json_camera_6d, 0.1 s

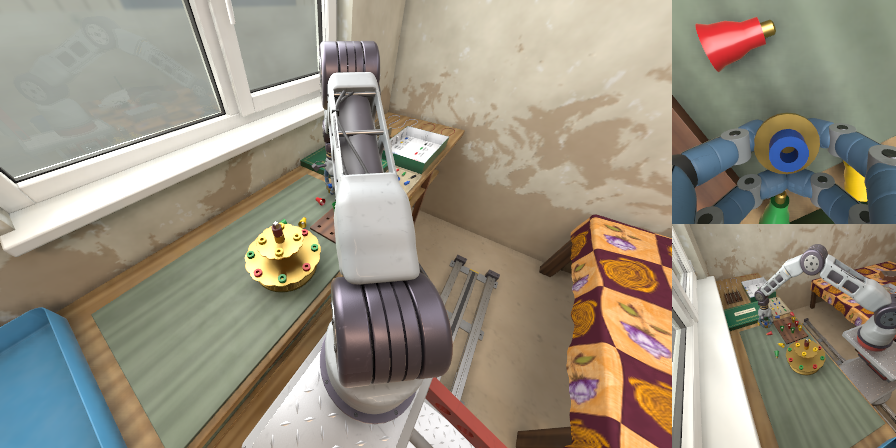R -6 -154 972, 1 70 71, -40 -65 65, 22, tips 19 -18 146, 18 20 146, -18 7 142, -18 -4 141. Base. Head -53 45. Camera 623, 0 -71 -71
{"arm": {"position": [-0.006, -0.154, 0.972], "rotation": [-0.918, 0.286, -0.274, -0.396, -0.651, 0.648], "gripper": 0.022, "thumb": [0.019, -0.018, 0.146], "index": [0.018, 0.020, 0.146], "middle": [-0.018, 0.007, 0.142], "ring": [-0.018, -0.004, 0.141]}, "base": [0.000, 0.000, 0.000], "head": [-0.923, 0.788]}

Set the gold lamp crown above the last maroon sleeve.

{"arm": {"position": [-0.018, -0.155, 0.927], "rotation": [-0.918, 0.286, -0.274, -0.396, -0.650, 0.648], "gripper": 0.006, "thumb": [0.019, 0.001, 0.138], "index": [0.018, -0.009, 0.133], "middle": [-0.018, -0.007, 0.135], "ring": [-0.018, 0.008, 0.135]}, "base": [0.000, 0.000, 0.000], "head": [-0.923, 0.788]}
